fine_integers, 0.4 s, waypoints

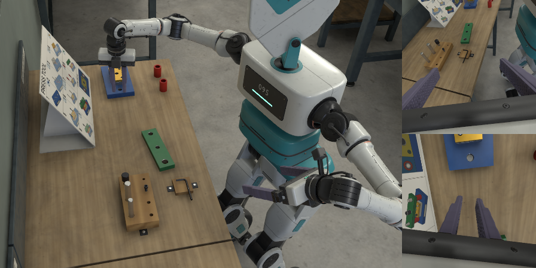R 416 -491 97, 0 0 -100, -84 54 0, 28. L 361 277 280, 9 -82 -57, -100 -5 -7, 128. Base. Camera 1033 856 1220, -45 -59 -68, -83 56 6
41624,-49102,9685,15090,-27515,6,2802,36133,27739,28034,16794,-16562,9543,12800,0,0,0

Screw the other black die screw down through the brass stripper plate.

44994,-38083,9947,22865,-21511,-60,2802,36144,27756,28034,16788,-16554,9552,12800,-18,-5,2
